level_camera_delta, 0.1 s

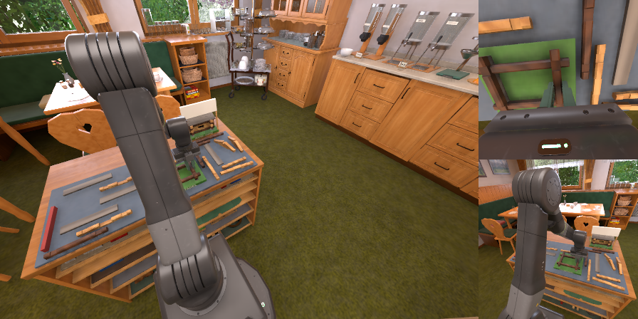R -232 587 553, 0 100 0, 85 0 52, 15. Base. Camera 1402, 0 70 72, 100 0 0

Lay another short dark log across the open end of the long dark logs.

R500504500500500500494 B500500500
